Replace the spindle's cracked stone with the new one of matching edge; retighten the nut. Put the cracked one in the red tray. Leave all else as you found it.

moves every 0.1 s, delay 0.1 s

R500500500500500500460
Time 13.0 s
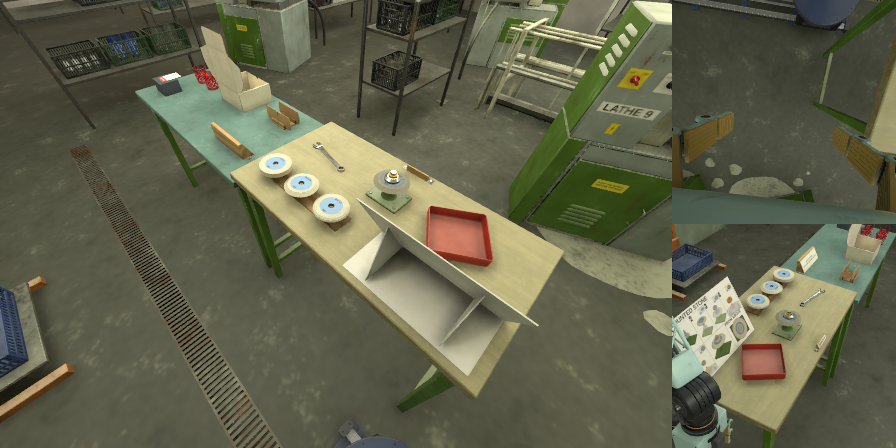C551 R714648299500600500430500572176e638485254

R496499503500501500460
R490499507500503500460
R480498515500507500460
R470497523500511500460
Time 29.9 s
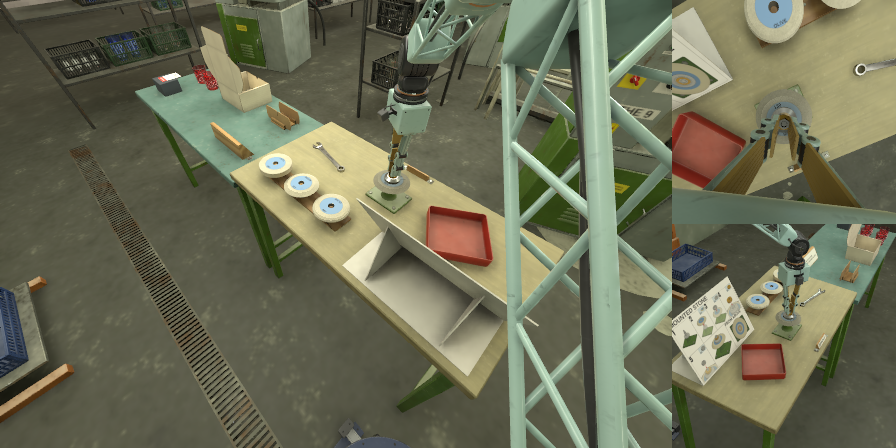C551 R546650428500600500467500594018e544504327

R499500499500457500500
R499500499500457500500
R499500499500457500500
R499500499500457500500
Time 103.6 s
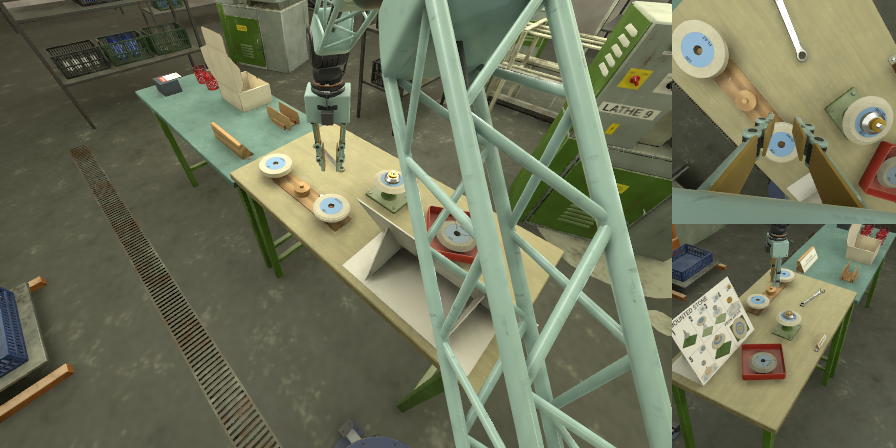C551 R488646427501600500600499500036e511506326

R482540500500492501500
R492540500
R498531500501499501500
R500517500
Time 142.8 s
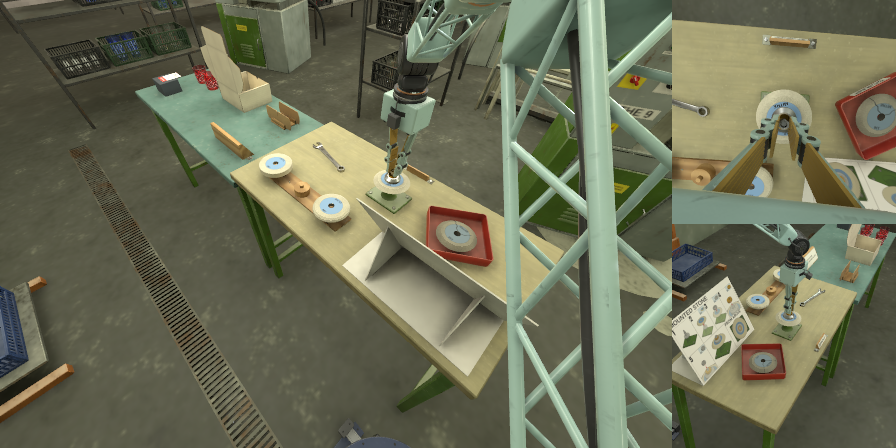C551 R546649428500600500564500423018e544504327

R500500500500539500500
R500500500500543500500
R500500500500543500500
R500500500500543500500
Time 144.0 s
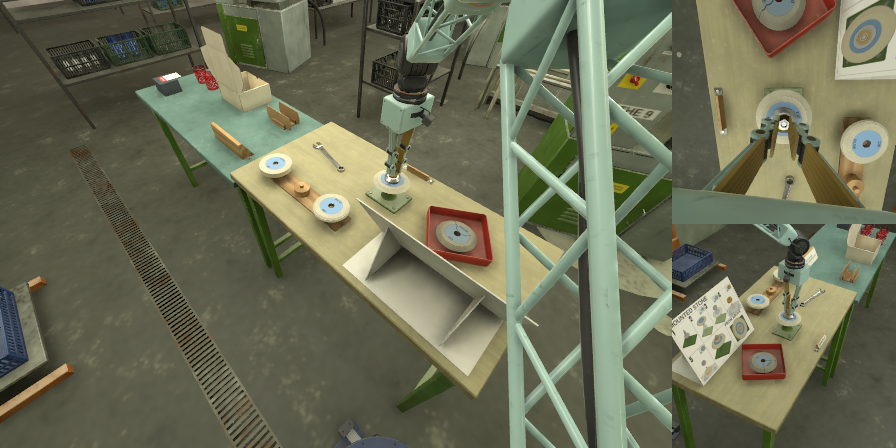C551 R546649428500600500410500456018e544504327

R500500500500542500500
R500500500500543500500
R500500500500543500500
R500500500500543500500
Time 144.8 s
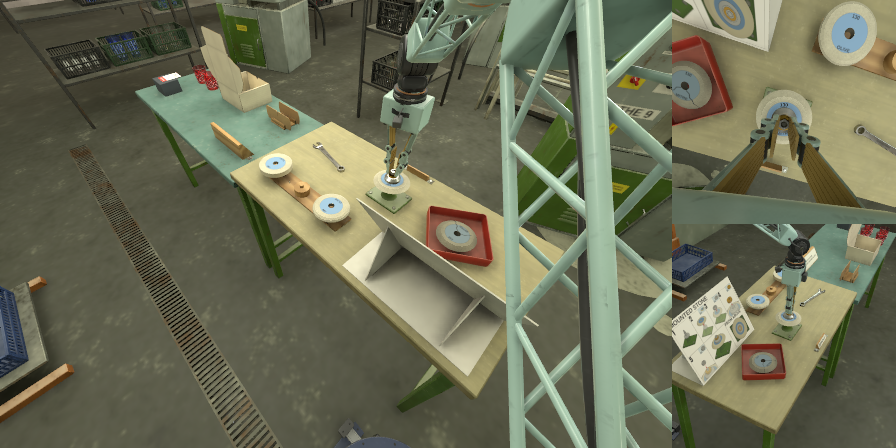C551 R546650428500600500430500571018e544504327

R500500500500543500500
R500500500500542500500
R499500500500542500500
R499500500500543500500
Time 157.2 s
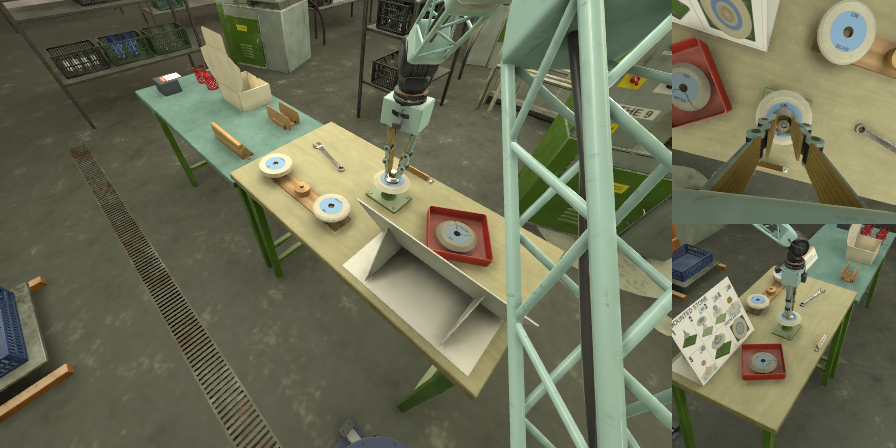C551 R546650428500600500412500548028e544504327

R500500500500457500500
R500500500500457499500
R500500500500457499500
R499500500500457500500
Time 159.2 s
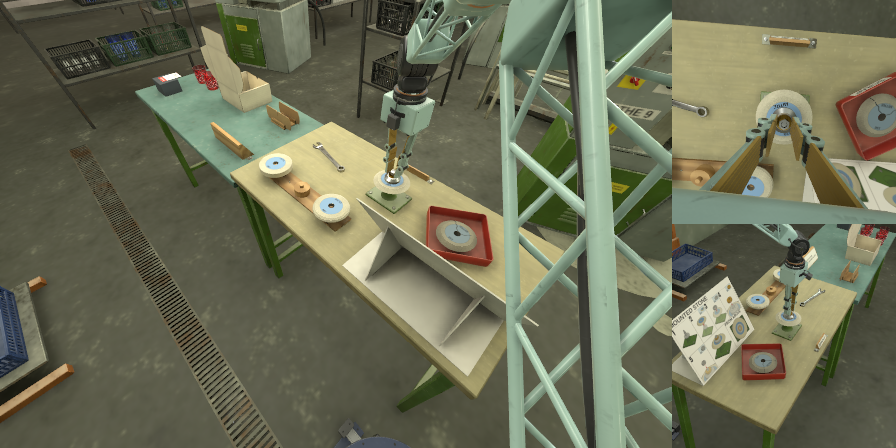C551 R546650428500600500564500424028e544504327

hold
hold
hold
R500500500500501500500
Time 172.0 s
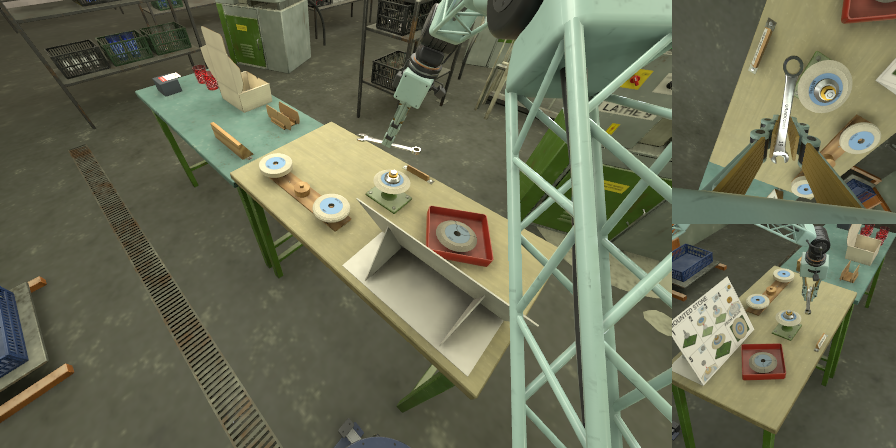C551 R548638450477597510463501407019e556513333

R547500470499486500500
R547499469499486500500
R546500470498486499500
R544500472498486499500
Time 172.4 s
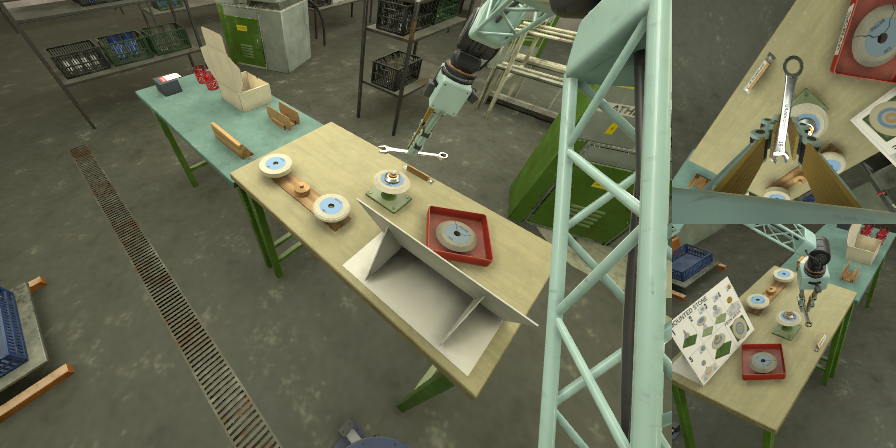C551 R567638437475597505483501402019e567507327

R537504477498488499500
R527513483499491499500
R515522491499495499500
R505525497
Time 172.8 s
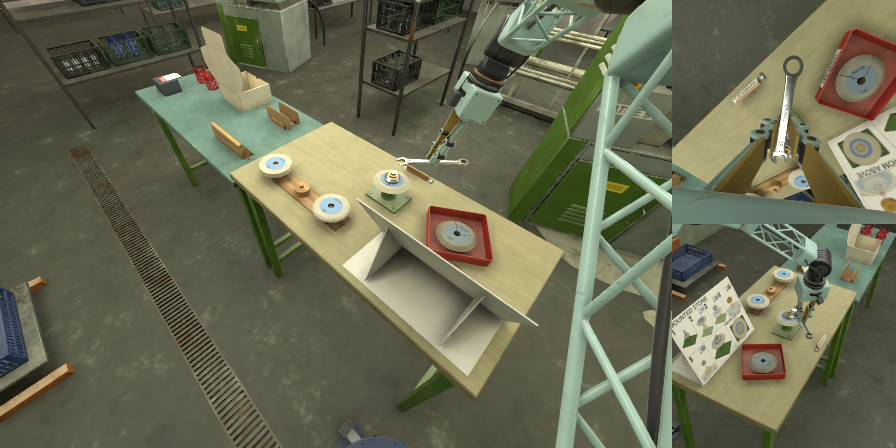C551 R578641430475597502496501400019e573507325

R501521500
R500513500
R500506500
hold
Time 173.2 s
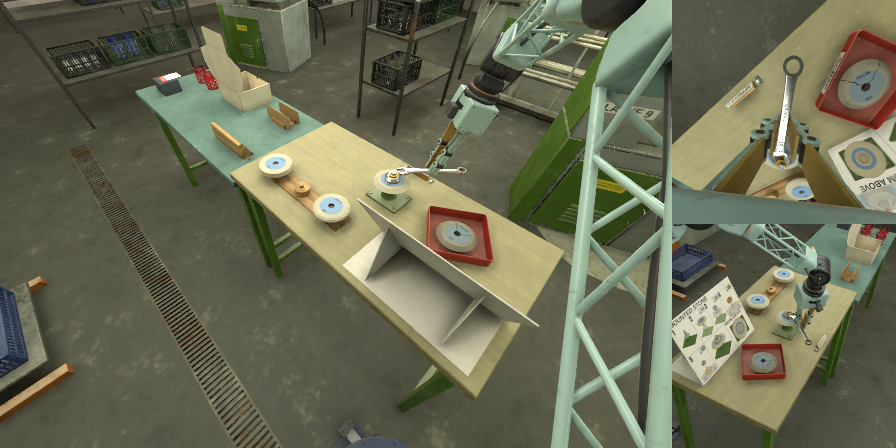C551 R579649430476597501496500400019e574511328

hold
hold
R496499499
R492499497
R488499496
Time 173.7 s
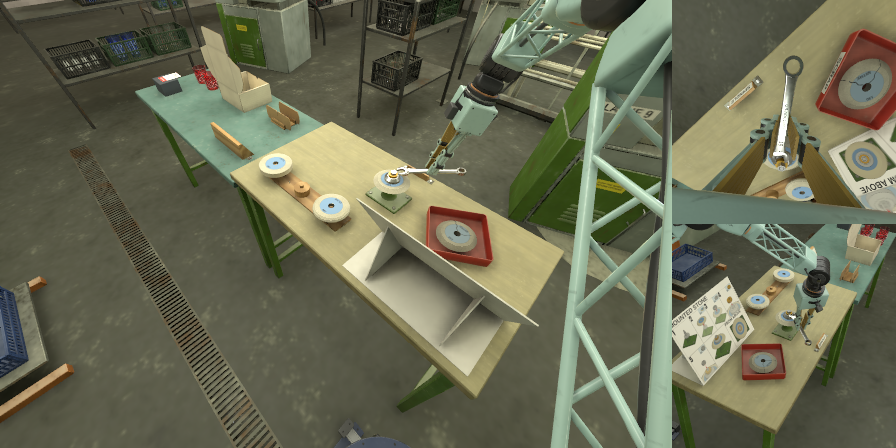C551 R578649429476597501496500400019e573510328

R488499497
R488500497
R489500498
R494499499
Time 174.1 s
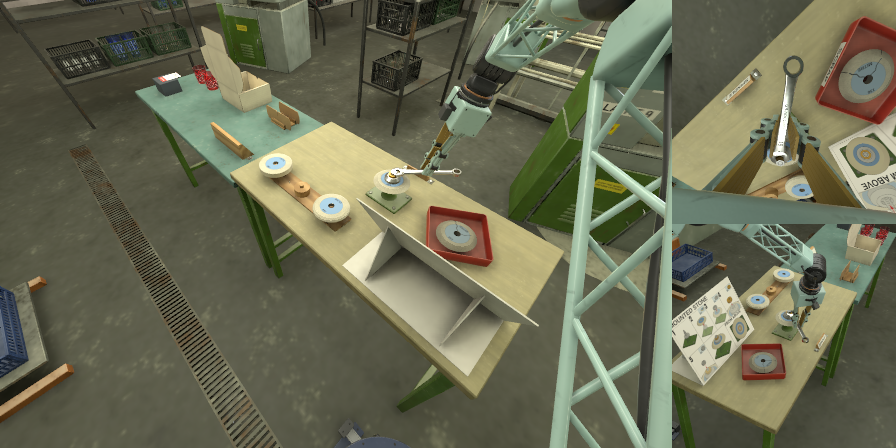C551 R573649428476597501496500400019e571508327

hold
R500499500
hold
R500499499500501500500
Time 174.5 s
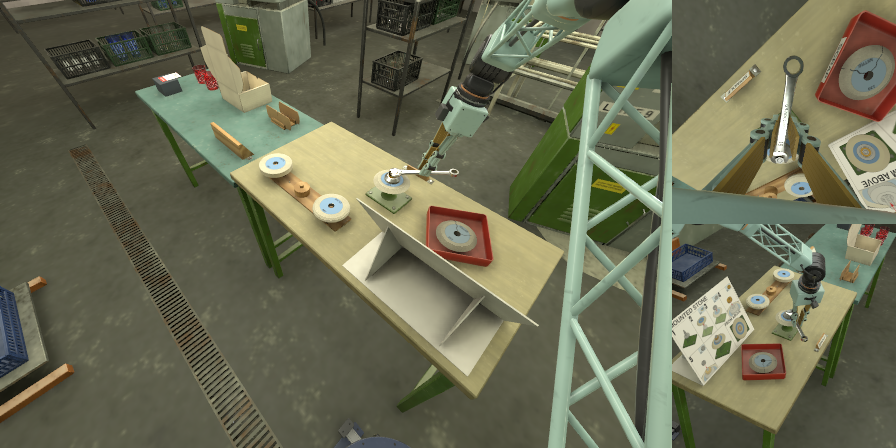C551 R572649428476597501496500400019e570508327

R500499497500503500500
R500499495500506500500
R500499492500509500500
R499499490500510500500
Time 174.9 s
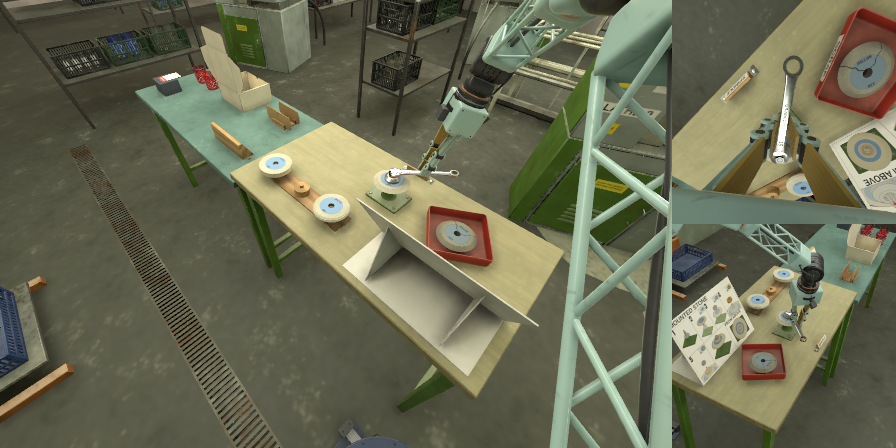C551 R572649427476597503490500400019e570505325

R499499488499512500500
R498499487499513500500
R497499486498513501500
R496499486498513501500
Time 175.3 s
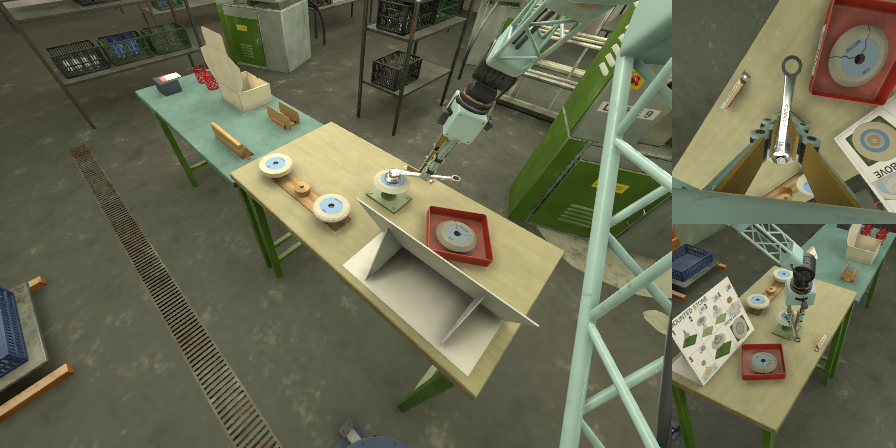C551 R572649422477597508473502404019e569499320

R496499486498513501500
R495499487498513500500
R495499488498512501500
R495499489497511501500
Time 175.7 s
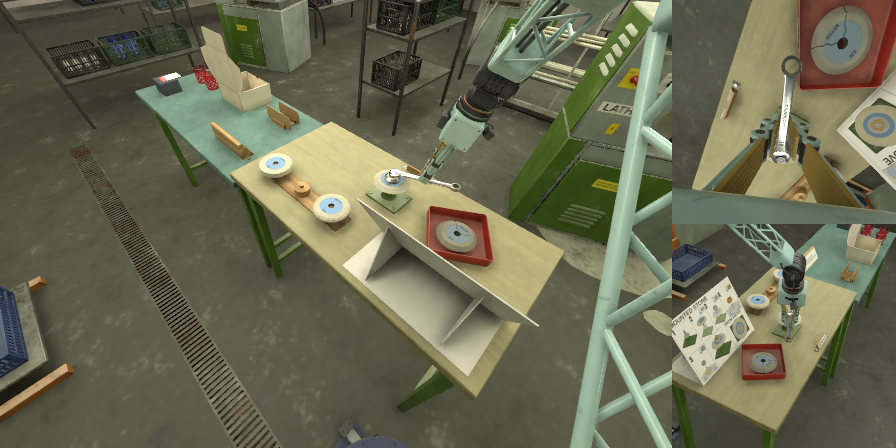C551 R570649417479597513455502411019e567493315

R495499490497509501500
R495499491497507501500
R497500494498504501500
R498500496
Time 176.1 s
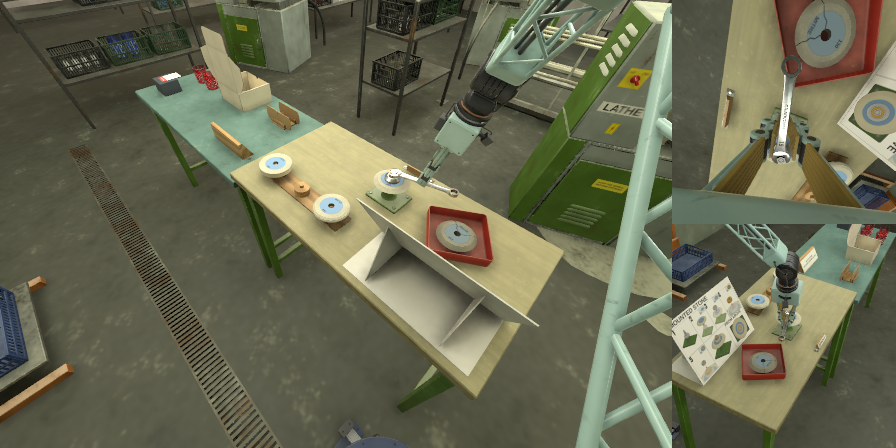C551 R568649414481597515444501417019e566491313

hold
hold
R500500500498497501500
R503500502498495501500
R509500501499495501500
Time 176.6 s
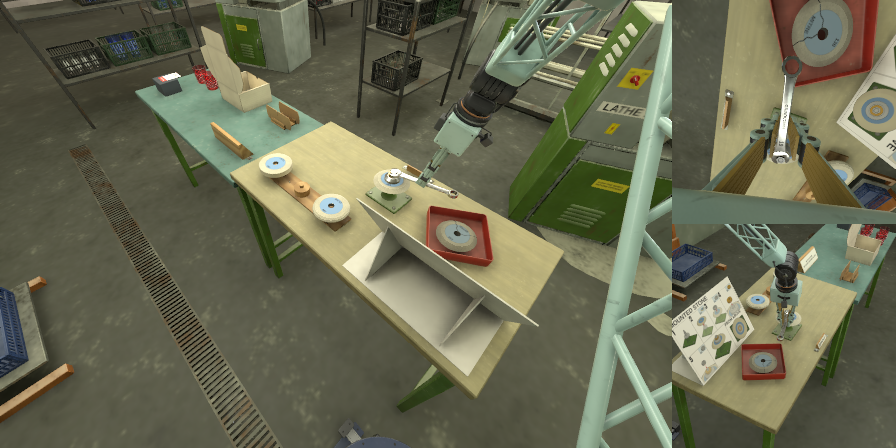C551 R569649415480597513446500416019e567493315

R515499497
R520496494
R519492495
R510483499
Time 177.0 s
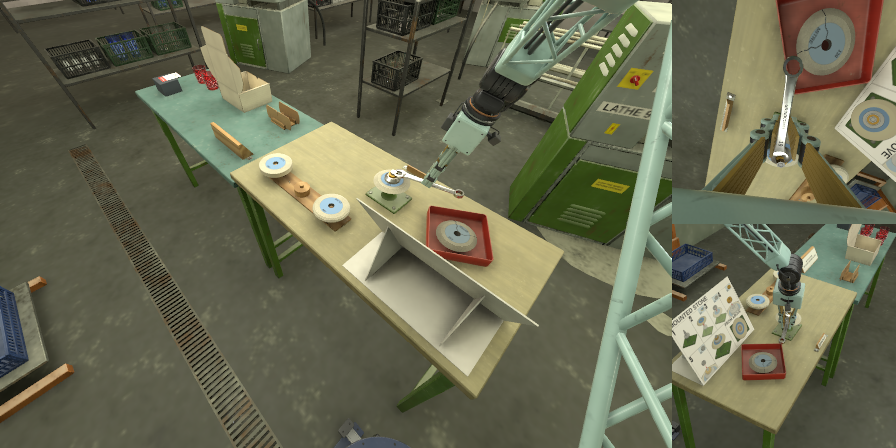C551 R575648413478597513448500414019e571492313

R499477504499501499500
R486481513500503499500
R474492522500504499500
R465500531500505500500
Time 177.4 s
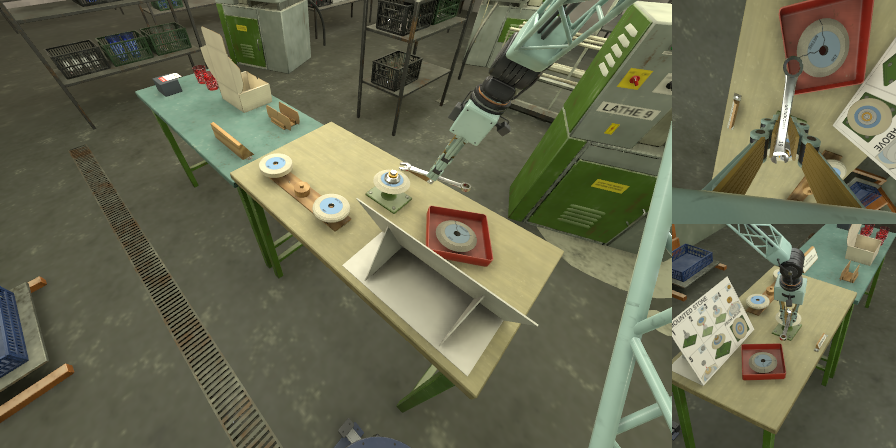C551 R573641417479597513446500416019e567491313

R459500535500506500500
R456499537501507500500
R456499537502507500500
R456500537502507501500
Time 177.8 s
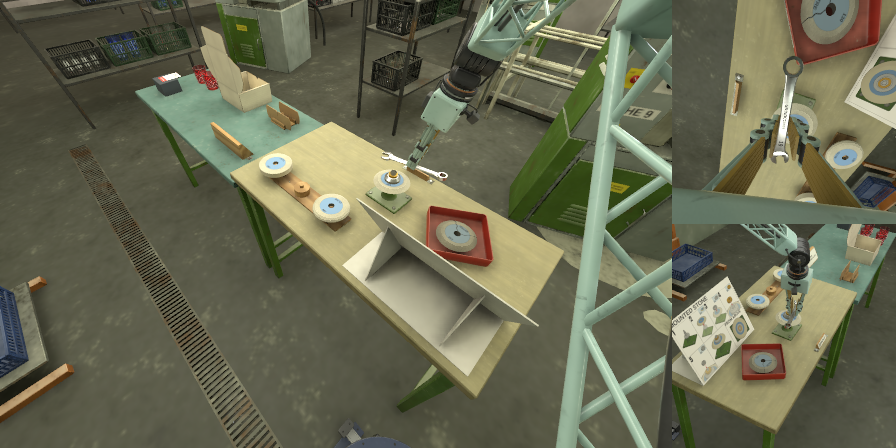C551 R556641431482597513439499421019e557498321

R457499537502507501500
R457500538502507501500
R456499538502507501500
R456500538502507501500
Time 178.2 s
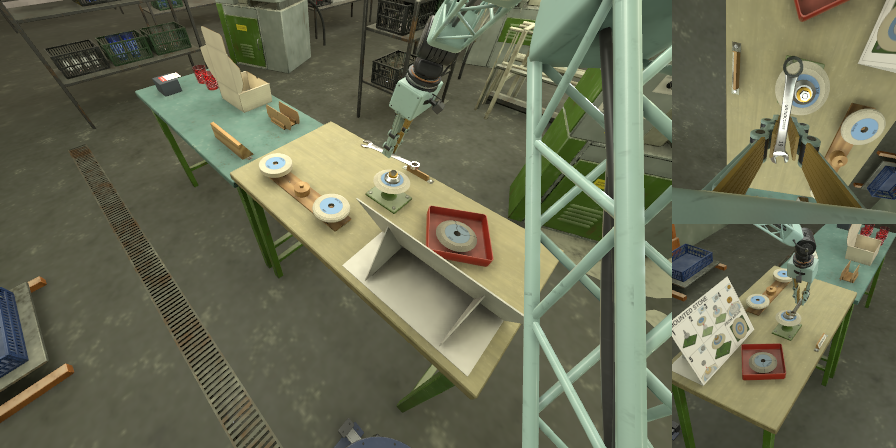C551 R539641446483597515431499427019e546507330

R456500537502507501500
R457500537503507501500
R457500538503507501500
R456500538502506501500
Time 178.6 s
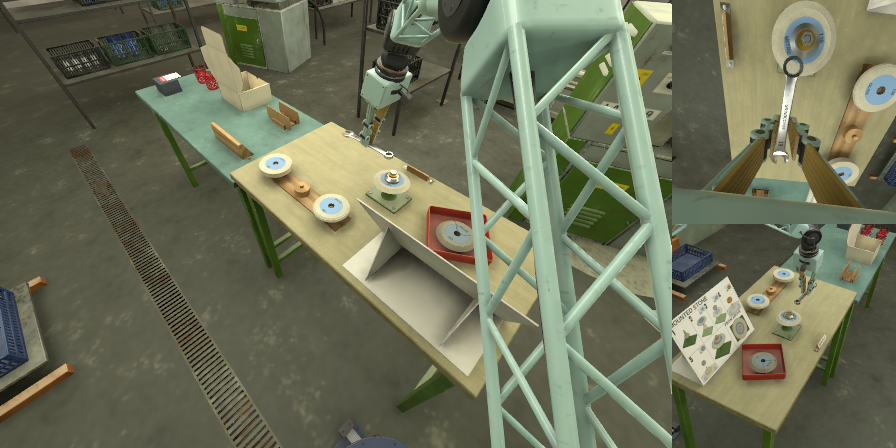C551 R521641462485597516424499435019e536520338

R456501538502506501500
R457502538502507501500
R458503537503507501500
R464510532503506501500
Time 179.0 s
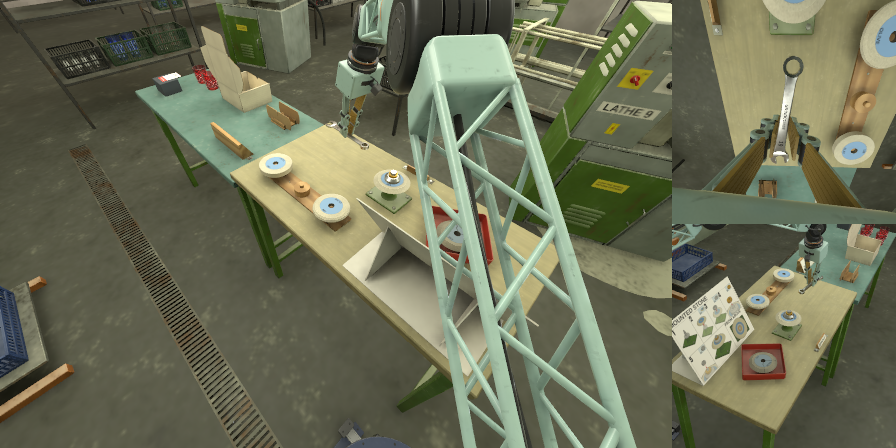C551 R503641477487598517418499442019e525541348

R470517527503504501500
R477524523502503501500
R483537517501503501500
R488550511
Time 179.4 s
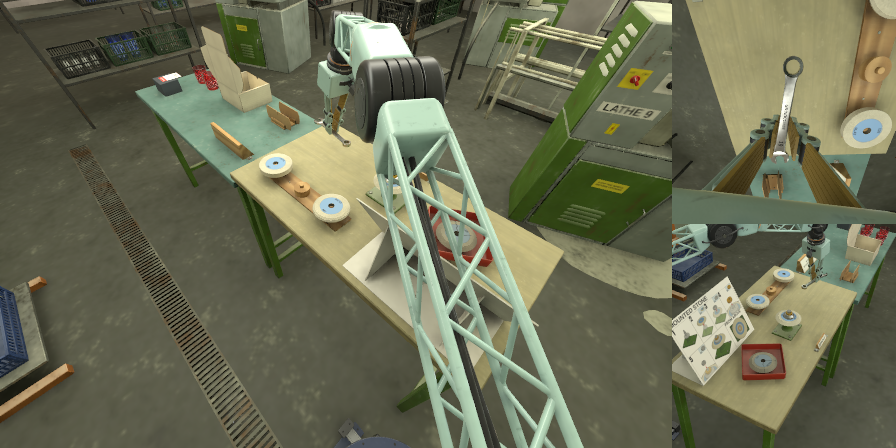C551 R491648487488597519415500448019e518566355

R494555506
R499551503
R501542501
R502531501
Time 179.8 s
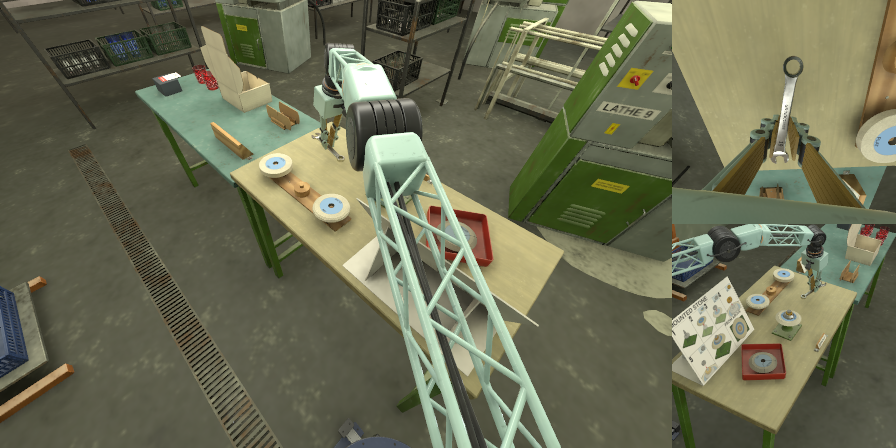C551 R489670489488597520414500449019e517576357

R502519500
R501512500501500500526
R501505499
hold
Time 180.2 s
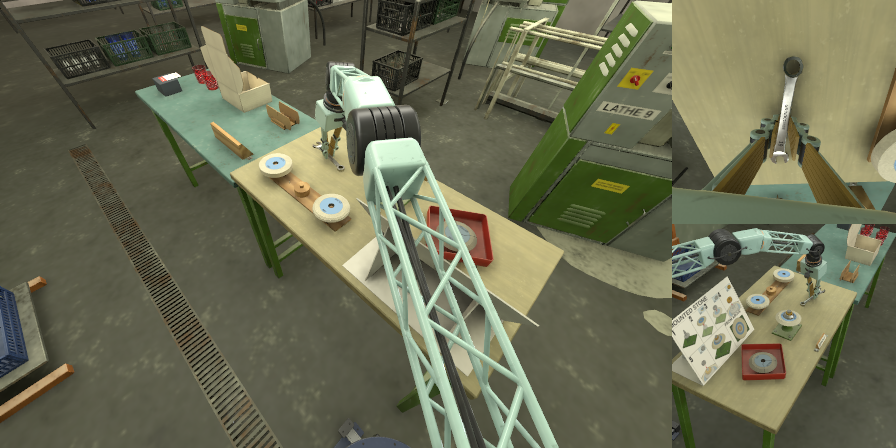C551 R489678489487597521414500449019e517576357

R500501500
hold
hold
hold
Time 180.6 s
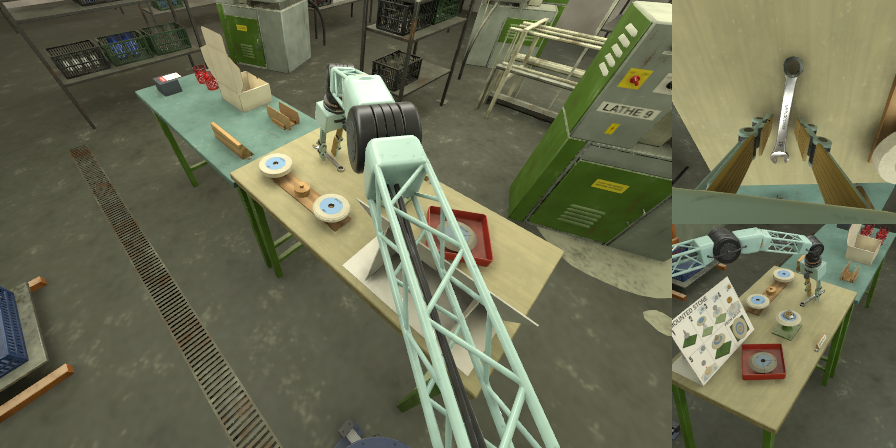C551 R489678489487597521414500449045e517576357

hold
R500494500
R500486500
R501473499
R501464498500500500540
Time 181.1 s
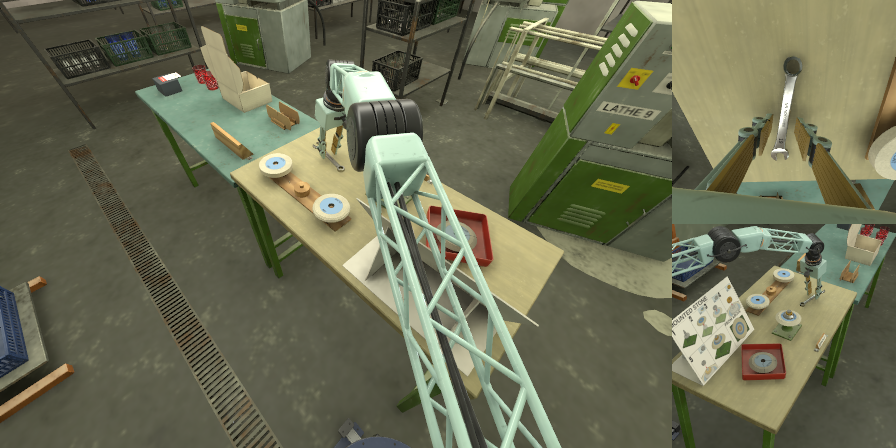C551 R489673489487597521414500449045e517572356

R501455494499500500540
R502453489499500500540
R503453484499500500540
R504453480500500500540
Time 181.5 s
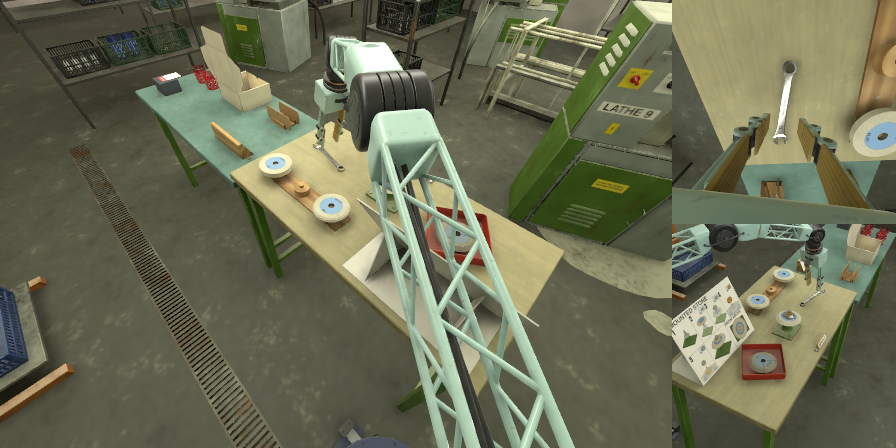C551 R490654485487597521414500449071e518555352

R504457480499500499529
R503462482
R502473487
R501483491
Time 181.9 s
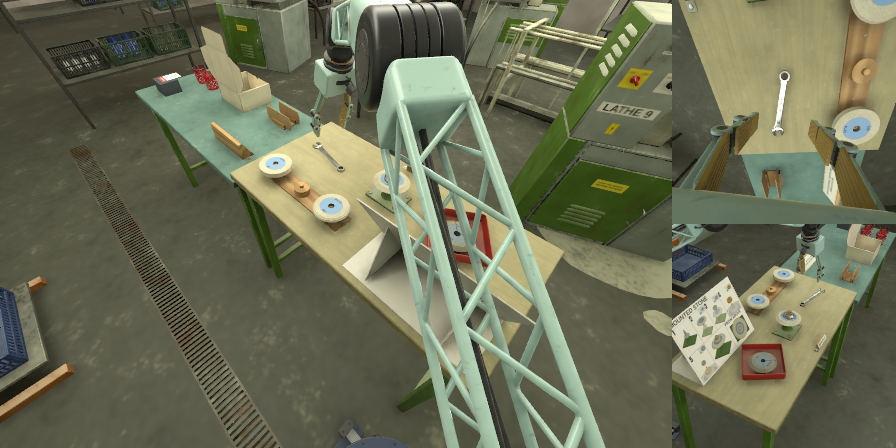C551 R491639478488597522414501449099e519536345

R501492496499500500500
R500498499
hold
hold
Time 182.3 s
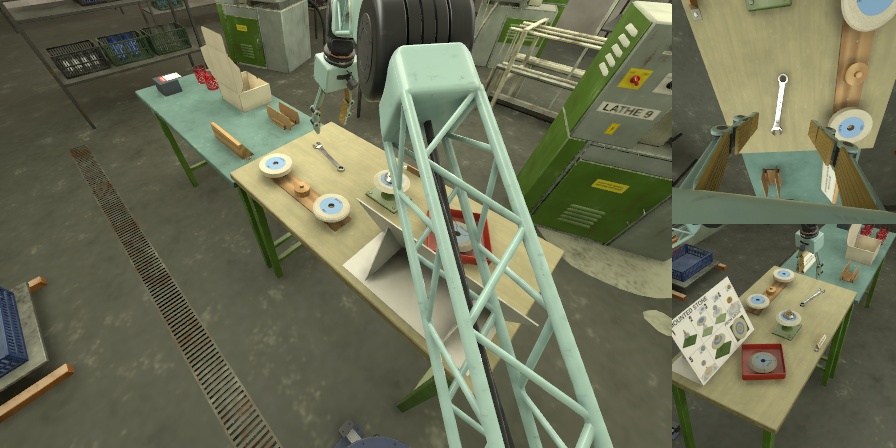C551 R491636477488597521414500449099e519535344

hold
hold
hold
hold
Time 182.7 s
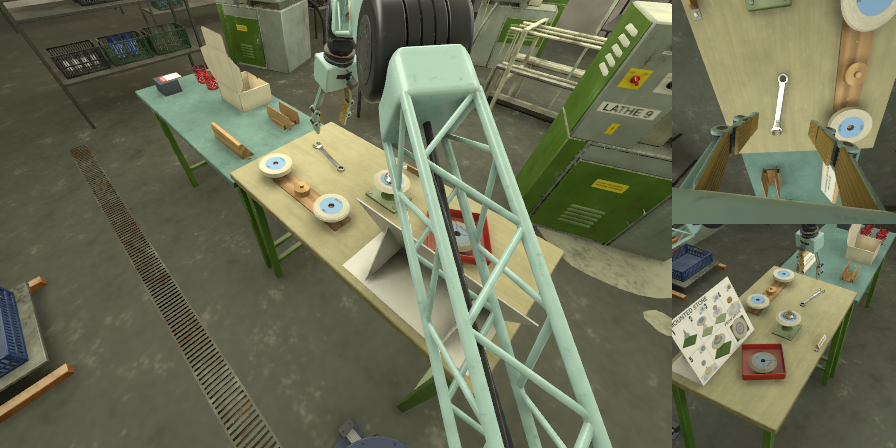C551 R491636477488597521414500449099e519535344

hold
hold
hold
hold
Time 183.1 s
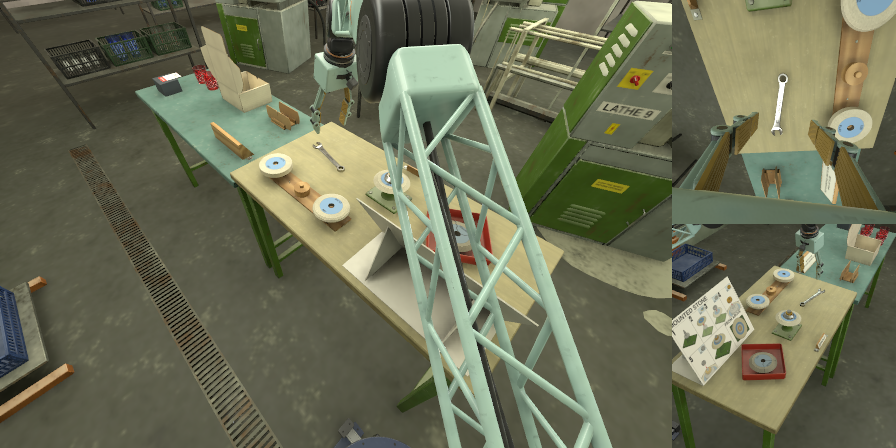C551 R491636477488597521414500449099e519535344

done
